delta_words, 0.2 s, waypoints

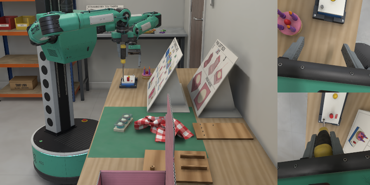R -89 399 1733, -1 100 0, 95 1 32, 29. L -51 513 1946, -2 87 -50, -100 0 3, 86. Base. Camera 582, 0 34 94, 100 1 0

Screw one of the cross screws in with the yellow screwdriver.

R down 4 near 1 cw 26 close 28 L right 0 B500500500
